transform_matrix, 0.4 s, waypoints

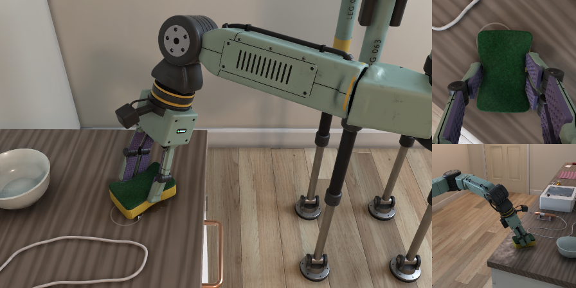R 451 -583 34, 26 -33 -91, -76 -65 1, 52. Camera 966 -456 582, -74 -1 -67, -1 100 0
matrix: 0.590 -0.764 0.262 0.451 -0.690 -0.645 -0.329 -0.583 0.420 0.013 -0.907 0.034; gripper: 0.052

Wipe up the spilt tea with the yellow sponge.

matrix: 0.586 -0.764 0.270 0.493 -0.693 -0.645 -0.321 -0.548 0.419 0.001 -0.908 0.036; gripper: 0.050
